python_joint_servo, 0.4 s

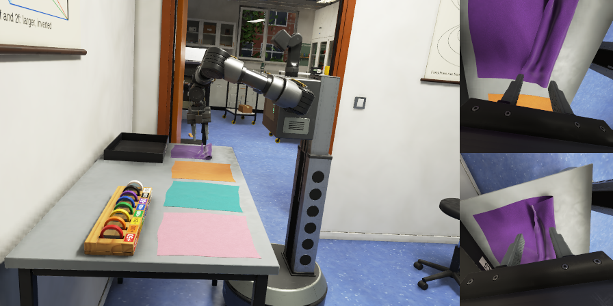R joints 112 14 -113 107 -66 24 94, 460 -102 95, -14 2 -99, -99 2 14, 48. L joints 110 7 -110 100 -68 26 92, 463 52 94, -15 -1 -99, -99 2 15, 48. Torso joints 689. Base. Camera 510 1767 464, -11 -96 -25, -99 9 9
right.servo_j([1.956, 0.247, -1.968, 1.870, -1.152, 0.411, 1.635])
right.gripper.move(0.048)
left.servo_j([1.925, 0.118, -1.928, 1.747, -1.181, 0.445, 1.606])
left.gripper.move(0.048)
torso.move(0.689)
base.move(0.000, 0.000, 0.000)

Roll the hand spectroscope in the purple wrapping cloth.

right.servo_j([1.912, 0.297, -1.923, 2.067, -1.078, 0.161, 1.788])
right.gripper.move(0.045)
left.servo_j([1.884, 0.188, -1.880, 1.963, -1.101, 0.192, 1.744])
left.gripper.move(0.045)
